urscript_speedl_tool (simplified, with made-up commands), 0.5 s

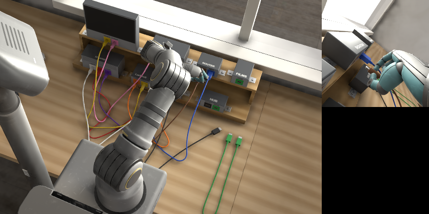R 184 1254 954, 39 92 3, 87 -35 -34, 0, tips 15 29 90, 16 47 91, 5 38 53. Base. Camera 2160, 3 83 56, 100 -4 0

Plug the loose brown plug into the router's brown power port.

speedl(in_tool([0.023, 0.001, 0.005, -0.01, 0.00, -0.01]), a=5)
rq_move(255)
set_thumb([0.003, 0.000, -0.003])
set_index([0.000, 0.000, 0.000])
set_middle([0.000, 0.000, 0.000])
set_base([0.000, 0.000, 0.000])
